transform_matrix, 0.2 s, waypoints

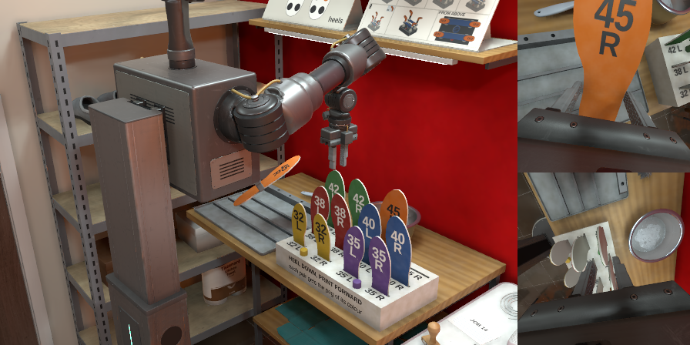R 566 -29 1045, -2 1 -100, 99 -10 -2, 32. L 497 276 902, 39 -34 -85, -52 -85 10, 76. Base. Camera -682 -1155 1722, 59 71 -39, 76 -65 -4
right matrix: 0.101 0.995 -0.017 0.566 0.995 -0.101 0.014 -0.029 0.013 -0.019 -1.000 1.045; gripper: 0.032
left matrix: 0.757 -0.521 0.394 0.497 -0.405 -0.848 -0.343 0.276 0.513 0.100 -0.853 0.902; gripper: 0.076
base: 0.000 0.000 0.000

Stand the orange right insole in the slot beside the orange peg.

right matrix: 0.202 0.977 -0.061 0.564 0.979 -0.200 0.043 -0.016 0.030 -0.069 -0.997 1.068
left matrix: 0.649 -0.612 0.451 0.496 -0.429 -0.785 -0.447 0.251 0.628 0.096 -0.772 0.915; gripper: 0.069
